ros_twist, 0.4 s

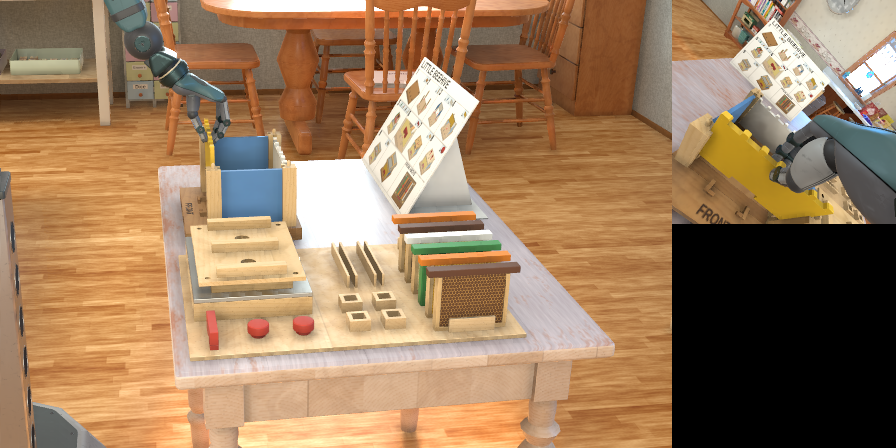R 36 -525 188, -3 -5 -100, -3 -100 6, 2, tips 14 37 124, 24 55 125, 6 55 126. Base. Camera -2007 -375 804, 91 -19 -37, -19 -98 2

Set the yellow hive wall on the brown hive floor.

twist: {linear: {x: 0.000, y: 0.000, z: -0.100}, angular: {x: 0.00, y: 0.00, z: 0.00}}
gripper: {position: 0.000}
thumb: {thumb_x: 0.000, thumb_y: 0.000, thumb_z: 0.000}
index: {index_x: 0.000, index_y: 0.000, index_z: 0.000}
middle: {middle_x: 0.000, middle_y: 0.000, middle_z: 0.000}
cmd_vel: {linear: {x: 0.000, y: 0.000}, angular: {z: 0.000}}
